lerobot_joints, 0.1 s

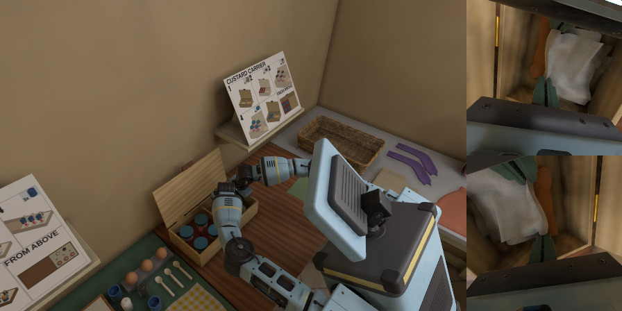R joints 131 -2 -117 45 -79 67 136, 713 -42 61, 31 -4 -95, 95 1 31, 2. L joints 124 11 -96 56 88 -68 -45, 711 59 63, 31 -15 -94, -95 -1 -31, 2. Torso joints 336. Base. Camera 82 678 1141, 51 -57 -65, -74 -67 0
{"right_j1.pos": 131.3, "right_j2.pos": -1.5, "right_j3.pos": -116.8, "right_j4.pos": 45.4, "right_j5.pos": -78.7, "right_j6.pos": 67.2, "right_j7.pos": 136.4, "right_grip.pos": 2, "left_j1.pos": 123.7, "left_j2.pos": 10.8, "left_j3.pos": -95.9, "left_j4.pos": 55.7, "left_j5.pos": 88.0, "left_j6.pos": -67.5, "left_j7.pos": -44.7, "left_grip.pos": 2, "t1.pos": 336.1, "forward.pos": 0.0, "left.pos": 0.0, "turn_left.pos": 0.0}

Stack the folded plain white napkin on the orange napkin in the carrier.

{"right_j1.pos": 129.4, "right_j2.pos": -3.5, "right_j3.pos": -116.5, "right_j4.pos": 40.1, "right_j5.pos": -78.5, "right_j6.pos": 67.2, "right_j7.pos": 133.5, "right_grip.pos": 5, "left_j1.pos": 122.7, "left_j2.pos": 8.9, "left_j3.pos": -95.5, "left_j4.pos": 51.4, "left_j5.pos": 88.0, "left_j6.pos": -67.0, "left_j7.pos": -47.2, "left_grip.pos": 0, "t1.pos": 336.1, "forward.pos": -0.2, "left.pos": -0.1, "turn_left.pos": 0.0}
